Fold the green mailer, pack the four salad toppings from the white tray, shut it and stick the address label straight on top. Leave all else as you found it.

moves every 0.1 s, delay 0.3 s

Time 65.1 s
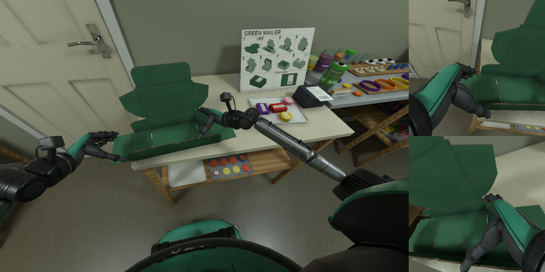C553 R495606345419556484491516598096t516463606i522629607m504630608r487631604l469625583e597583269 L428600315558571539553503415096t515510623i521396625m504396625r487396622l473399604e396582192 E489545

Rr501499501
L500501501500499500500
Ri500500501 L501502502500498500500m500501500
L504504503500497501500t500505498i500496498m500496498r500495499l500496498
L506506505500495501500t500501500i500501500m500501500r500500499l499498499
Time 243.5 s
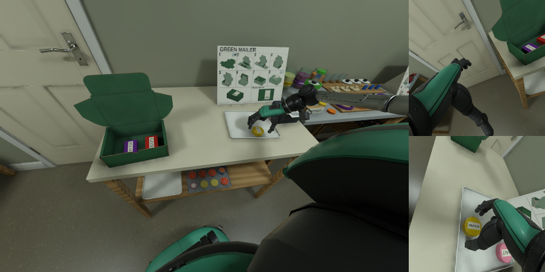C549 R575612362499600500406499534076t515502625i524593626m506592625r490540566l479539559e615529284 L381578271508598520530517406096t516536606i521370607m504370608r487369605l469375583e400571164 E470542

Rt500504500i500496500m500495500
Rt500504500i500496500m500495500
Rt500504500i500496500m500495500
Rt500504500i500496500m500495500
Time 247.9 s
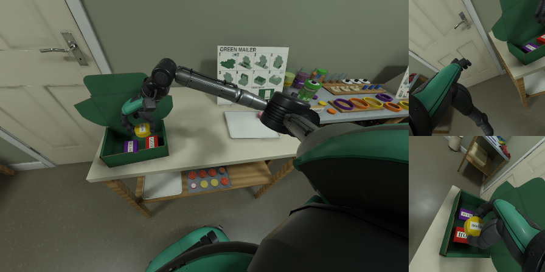C549 R450589332499600500400499501045t516514624i524573625m506575625r490542556l478542551e556558323 L381578271508598520530517406096t516536606i521370607m504370608r487369605l469375583e400571164 E470542

R488533506
R494531505
R498524504
R500517502
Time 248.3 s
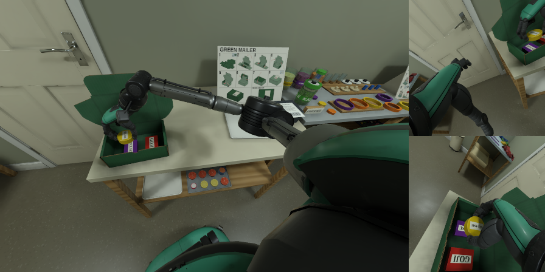C549 R435598332499600500400499500045t516514624i524573625m506575625r490542556l478542551e542561321 L381578271508598520530517406096t516536606i521370607m504370608r487369605l469375583e400571164 E470542

R500510501
R500505500
R500502500
hold
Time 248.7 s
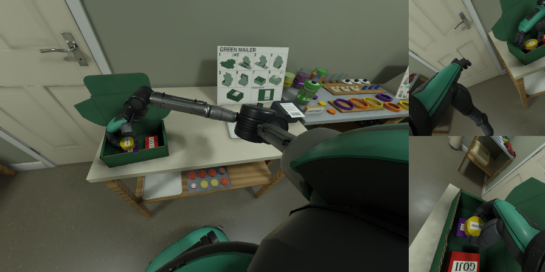C549 R434609334499600500400499500045t516514624i524573625m506575625r490542556l478542551e540565319 L381578271508598520530517406096t516536606i521370607m504370608r487369605l469375583e400571164 E470542

hold
hold
Rt500510499i499495499m500495499
Rt499500500i500499500m500499500
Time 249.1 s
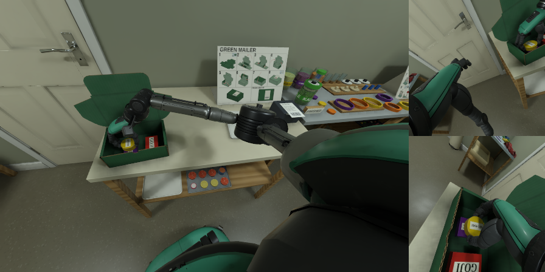C549 R433611334498600500400498500045t516514624i524573625m506575625r490542556l478542551e540566319 L381578271508598520530517406096t516536606i521370607m504370608r487369605l469375583e400571164 E470542

Rt500499500i500501500m500501500
Rt500499500i500502500m500502500
Rt500499500i500503500m500503500
Rt500498500i500503500m500503500
Rt500493500i500510500m500509500r500500503l500499503
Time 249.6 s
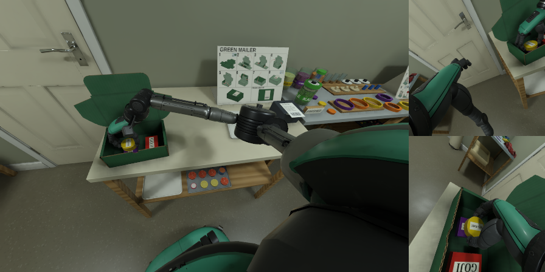C549 R433611334498600500400498500049t515511624i524575625m506576626r490542556l478542551e540566319 L381578271508598520530517406096t516536606i521370607m504370608r487369605l469375583e400571164 E470542

Ri500511500m500510500r500499504
Rt500496500r500498508l501498506
hold
Rt500501500l500500503
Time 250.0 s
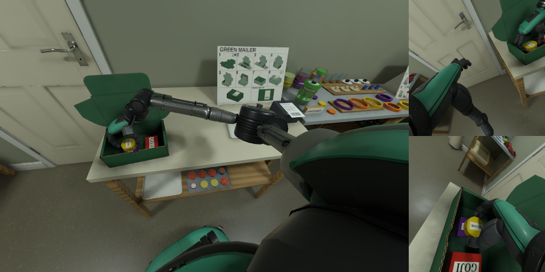C549 R433610334498600500400498500060t515507625i524582626m506583626r490542558l478541552e540566319 L381578271508598520530517406096t516536606i521370607m504370608r487369605l469375583e400571164 E470542

Rr500500502l500500502
Rr500500502
hold
Rl501500501
R500499500
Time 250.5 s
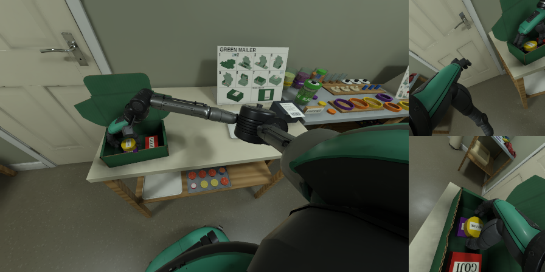C549 R433610334498600500400498500067t515506624i524587625m507588626r490540565l478539558e540566319 L381578271508598520530517406096t516536606i521370607m504370608r487369605l469375583e400571164 E470542

R501494499
R501487498
R503478497
R507471497
R514466497e514486508
R524466498e523485508
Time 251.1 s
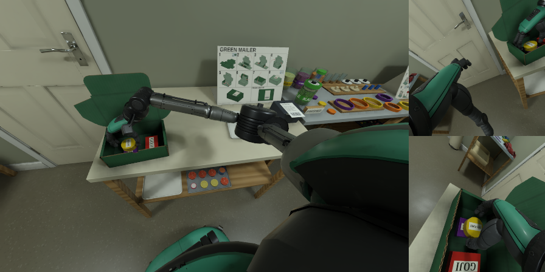C549 R434608333498600500400498500067t515506624i524587625m507588626r490540566l479539559e540565319 L381578271508598520530517406096t516536606i521370607m504370608r487369605l469375583e400571164 E470542

R537472501
R548479506
R557487511
R563494516
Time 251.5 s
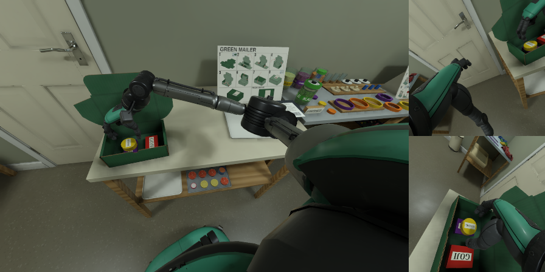C549 R441593332498600501400498500067t515506624i524587625m507588626r490540566l479539559e550559322 L382578270508598520530517406096t516536606i521370607m504370608r487369605l469375583e400571164 E470542

R566498519
R568499520499500499500
R568500522499502499500e556481479
R567501525499505499500e552477476
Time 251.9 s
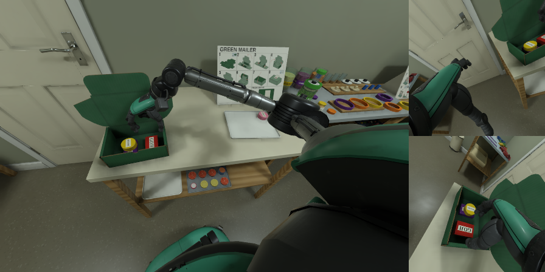C549 R462589335498600501400498500067t515506624i524587625m507588626r490540566l479539559e567557321 L381578271508598520530517406096t516536606i521370607m504370608r487369605l469375583e400571164 E470542

R565501527499508500500
R563500529499512500500
R563501531500514499500
R562501532500515499500
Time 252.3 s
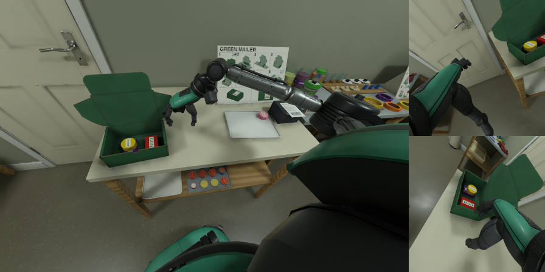C549 R490588344498600501400498503067t515506624i524587625m507588626r490540566l479539559e590550312 L382578270508598520530517406096t516536606i521370607m504370608r487369605l469375583e400571164 E470542

R562501532500516499500t500503500i500499500m500499500
R562501533500516499500t500508500i499496500m500496499r500500498l500500499
R561501533500516499500t500503500i500498500m500498500r499500500l500499500
R561502532500516500500t500499500l500500501
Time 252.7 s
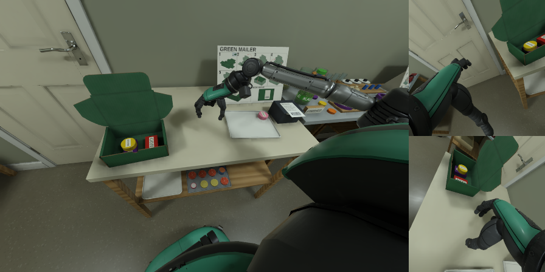C549 R516588356498600501403498522067t515506624i524587625m507588626r490540566l479539559e605539300 L381578270508598520530517406096t516536606i521370607m504370608r487369605l469375583e400571164 E470542

R561502531500516500500i500501500r500500501l500500501
R561501532500516499500
R560502532500516499500t499500500i500499500m500499500
R558505530500515499500i500499500
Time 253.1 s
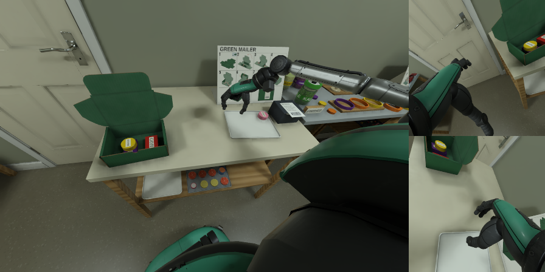C549 R542589369498600501411498545060t515510625i524585625m506586625r490540566l479539559e611531291 L382578270508598520530517406096t516536606i521370607m504370608r487369605l469375583e400571164 E470542

R554511526500512499500t500501500
R548517522500508500500
R540521518500505500500
R532523514
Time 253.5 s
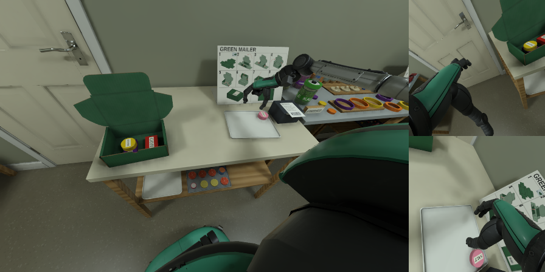C549 R568589382498600501423498564062t515509625i524585625m506585626r490540566l479539560e612529290 L382578270508598520530517406096t516536606i521370607m504370608r487369605l469375583e400571164 E470542

R523521509
R515516505
R508509503
R503503501
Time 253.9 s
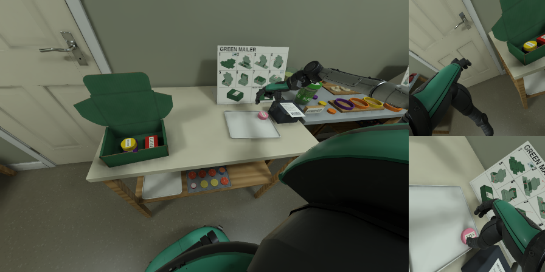C549 R586597390498600501429498570061t515509625i524585625m506585626r490540566l479539560e610534293 L381578270508598520530517406096t516536606i521370607m504370608r487369605l469375583e400571164 E470542

hold
hold
hold
R500504501
